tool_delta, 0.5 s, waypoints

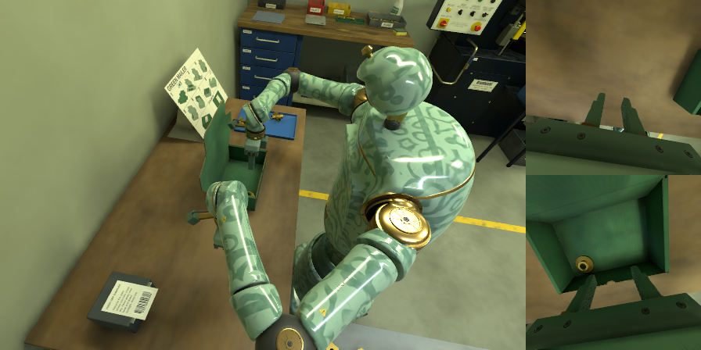R 11 685 695, 0 100 0, 18 0 98, 62. L -43 664 340, 1 100 1, 20 -1 98, 30. Base. Camera 1609, 5 74 67, 100 -7 0

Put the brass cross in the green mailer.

R500699499499500507518 L500500500501500500500 B500500500
